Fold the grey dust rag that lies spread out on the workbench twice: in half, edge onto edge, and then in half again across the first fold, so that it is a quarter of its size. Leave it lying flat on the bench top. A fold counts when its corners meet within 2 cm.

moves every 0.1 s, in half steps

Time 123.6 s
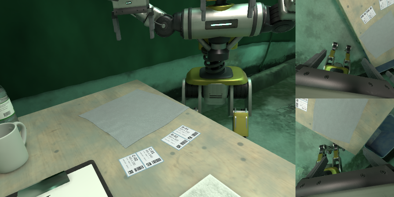C527 R485538441500600500402500522110e456494507 L552524409500600500402500522110e622487413

R500500500500500500485 L500500500500500500485
R489514476496506502500 L480520506494506503500
R472536442490518505473 L448550515485516508473
R462552421488524508500 L426570518479524511500
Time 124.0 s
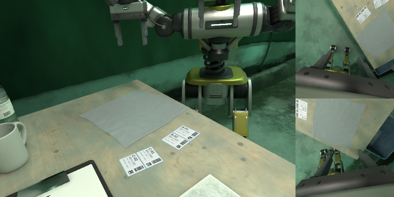C527 R481543433498600496405499530080e456493504 L544531412496600493404498529079e619488413

R459556415488526508484 L420576521479526514484
R460554414486526509500 L423574524479526514500e452510499
R459554415486526509489 L423574524479526514489e446508505
R459554415485526508500 L422574523478526512500
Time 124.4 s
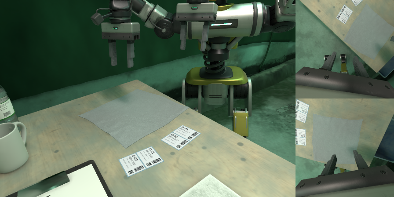C527 R472555415490599488412497548052e457490492 L527548417484596479412496548052e608490412

R459556415485526508494 L423576521478524512494
R462556418485524508500e503508432 L424576523481524512500
R462558421485524508495e499520431 L427578523481524512495
R462558424485524508500e495532432 L429576521481524512500
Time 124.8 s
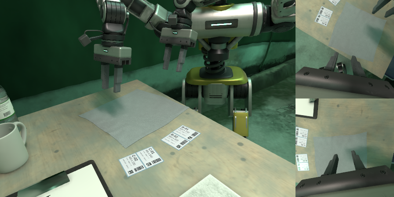C527 R464568397482596481423498564041e458491477 L511565422471591469423498564041e594494415

R465556426488522508500e495538435 L433572519481522512500
R471546440489518506500e498534446 L445558515485516510500
R479532458492512503500e497526465 L461540510490512507500
R489516476494506503500e496518480 L478520506493508505500
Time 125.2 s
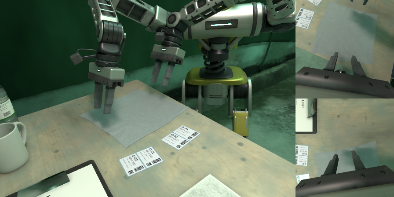C527 R458576386476594477431500572041e457498465 L501576425462585464431500573041e583500418

R495506490 L492508503
hold
hold
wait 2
R504520501 L501518501
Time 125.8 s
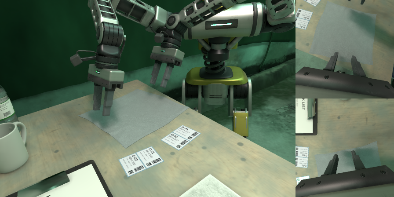C527 R458577385475594477431500572041e457499464 L500577425461585463432500573041e581500419

R504540501 L501538501500498500500e488526492
R503546500 L500546503e488540483
R503540500 L500540503e491534486
R501530501 L501530501e493524490
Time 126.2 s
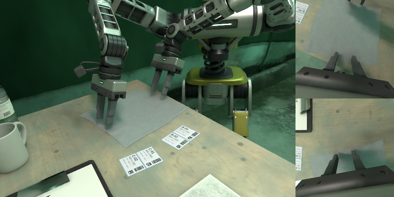C527 R459586386475594477431500572041e457502461 L500585425462585463431500572041e579507416

R500520500 L501522501e497520492
R500510500
hold
R499502501500500500497 L500504500501500499497
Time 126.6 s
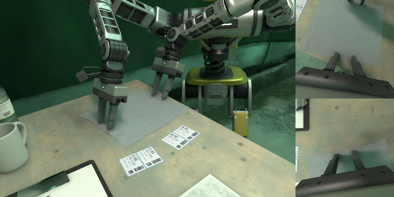C527 R459588386475594476431500572041e457503460 L500588425461585463431500572041e579509415

hold
L500502500500500500490
hold
L500504500500500500510
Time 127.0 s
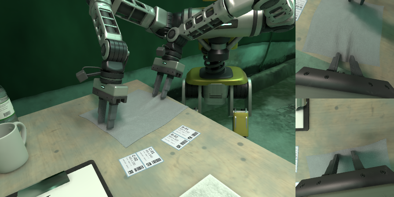C527 R459588386475594476431500572039e457503461 L500588425461585463431500572031e579509415

hold
L500502500501500499500
hold
hold
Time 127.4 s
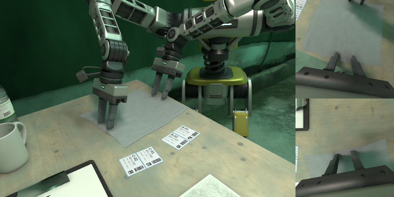C527 R459588386475594476431500572039e457503461 L500588425462585463431500572041e579509415

R499506499
R499510499
R500510500500500500503
hold
R499510499501500499500
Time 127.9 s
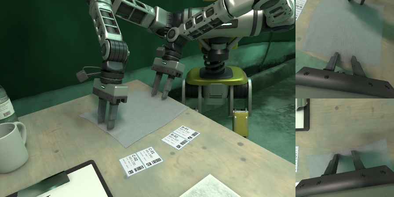C527 R459588386475594476431500572041e457503460 L500588426462585463431500572041e579509415

R499510499501500499497
hold
R499510501
hold
hold
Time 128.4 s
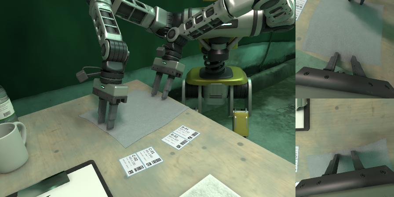C527 R459588386475594476431500572038e457503461 L500588426462585463431500572041e579509415

R499506501501500499490 L499504499500500500490e500510494
R499504501501500499490 L499506499500500500490e500514492
R499506499500500500490 L500506500501500499490e500510494
R499506499500500500490 L500508500501500499490
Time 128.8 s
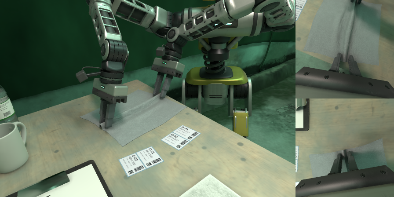C527 R459588386475594476431500572019e457503461 L500588426461585463431500572021e579511414

R499508499500500500491 L500508500500500500490
R499508499500500500491 L501510499500500500490
R500510500500500500495 L501510499501500499493
R499510499501500499495 L501512499501500499494
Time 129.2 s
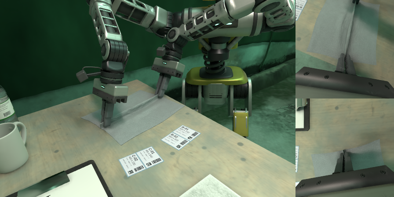C527 R459588386475594476431500572003e457503460 L500588426461584463431500572003e579511414

L500508500
R500506500 L500506500
R500504500 L500504500
R497496500 L500496500
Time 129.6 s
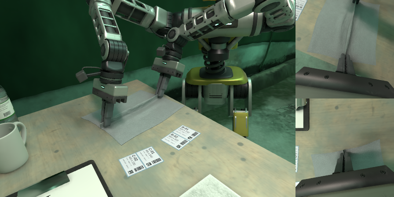C527 R459588386476594476431500572003e457503460 L500588426461584463431500572003e579511414

R496470504500502500500 L499470501501502499500
R493442507499504501500 L497440500500504500500
R489428515500506500500 L499428504500506500500
R485428522500510500500 L497430509500510500500
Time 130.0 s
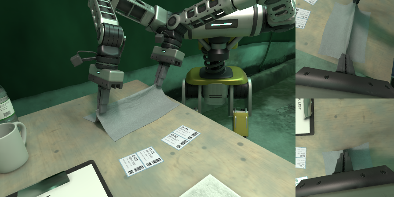C527 R457578388475594477433500574003e456499466 L500577426460585465433500574003e582506414

R480432528500514500500 L495432509500512500500
R477434533500514500500 L493432510500514500500
R474436536500514500500 L493436510500516500500
R476442535501514501500 L495442512500514500500
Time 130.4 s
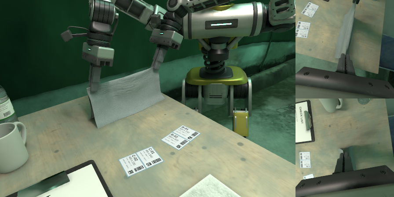C527 R452563395473594479441501581003e455495475 L499562428457585469441500581003e586501414

R483456525501512501500 L497456509500510500500
R491472516500508500500 L499472504500508500500
R493488507500504500500 L499488501
hold
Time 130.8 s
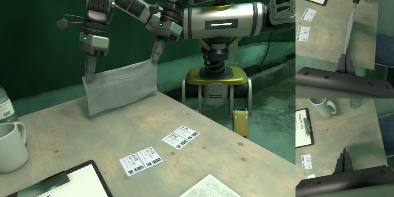C527 R450556399471594481446500584003e455494480 L498555430455585472446500584003e588500414

L500500500
hold
hold
hold
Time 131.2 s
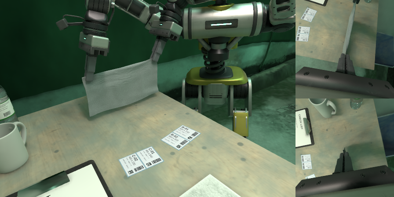C527 R450556399471594481446500584003e455494480 L498555430455585472446500584003e588499414

hold
hold
hold
hold
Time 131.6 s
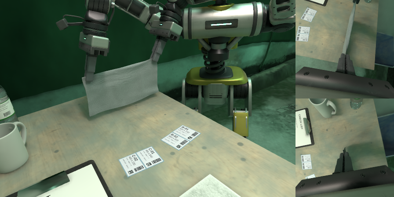C527 R450556399471594481446500584003e455494479 L498555430455585472446500584003e588499414

hold
hold
hold
hold
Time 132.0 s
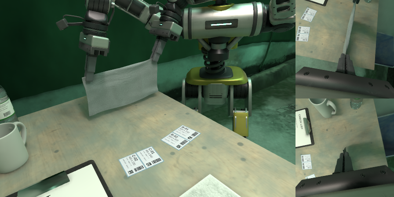C527 R450556399471594481446500584003e455494479 L498556430455585472446500584003e588499414

R511518485 L509520484
R521536468 L520536467
R531540452 L531538452
R533532446e513514439 L533532449
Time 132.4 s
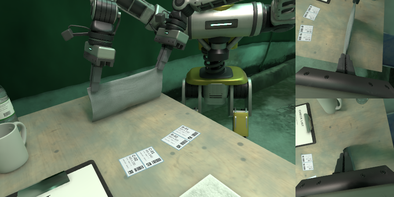C527 R454562392471594482446500584003e458493472 L502561423455585472446500584003e592502410

R535532445e506530438 L536532446
R535538445e506536438 L536538443
R535546445e513530439 L533548446
R531554449 L532554451
